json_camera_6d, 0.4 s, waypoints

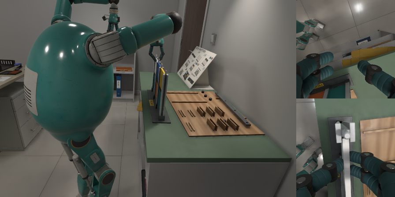R 56 -257 1179, 2 91 41, 100 -5 6, 2, tips 0 -9 145, 12 11 146, -12 10 146. L -236 -423 1238, -7 91 41, 33 -36 87, 35, tips 0 27 145, 12 -26 147, -12 -26 147. Base. Camera 482, 6 -91 -40
{"right": {"position": [0.056, -0.257, 1.179], "rotation": [-0.072, -0.407, 0.911, 0.997, -0.048, 0.057], "gripper": 0.002, "thumb": [0.000, -0.009, 0.145], "index": [0.012, 0.011, 0.146], "middle": [-0.012, 0.010, 0.146]}, "left": {"position": [-0.236, -0.423, 1.238], "rotation": [-0.940, -0.197, 0.278, 0.334, -0.361, 0.871], "gripper": 0.035, "thumb": [0.000, 0.027, 0.145], "index": [0.012, -0.026, 0.147], "middle": [-0.012, -0.026, 0.147]}, "base": [0.000, 0.000, 0.000]}

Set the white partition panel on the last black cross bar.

{"right": {"position": [0.055, -0.255, 1.180], "rotation": [-0.072, -0.406, 0.911, 0.997, -0.047, 0.058], "gripper": 0.000, "thumb": [0.000, -0.001, 0.140], "index": [0.012, 0.004, 0.143], "middle": [-0.012, 0.004, 0.143]}, "left": {"position": [-0.236, -0.423, 1.238], "rotation": [-0.940, -0.197, 0.279, 0.334, -0.361, 0.871], "gripper": 0.036, "thumb": [0.000, 0.027, 0.145], "index": [0.012, -0.027, 0.147], "middle": [-0.012, -0.026, 0.147]}, "base": [0.000, 0.000, 0.000]}
